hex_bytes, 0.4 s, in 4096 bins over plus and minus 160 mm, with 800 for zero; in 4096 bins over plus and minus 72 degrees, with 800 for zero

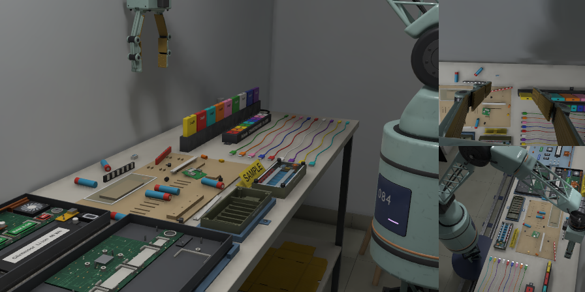R -207 199 1580, 0 100 1, 50 -1 87, 119. Base. Camera 1299, 1 28 96, 100 -2 0

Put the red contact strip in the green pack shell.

74C7AD900807801BDDAC4800800800
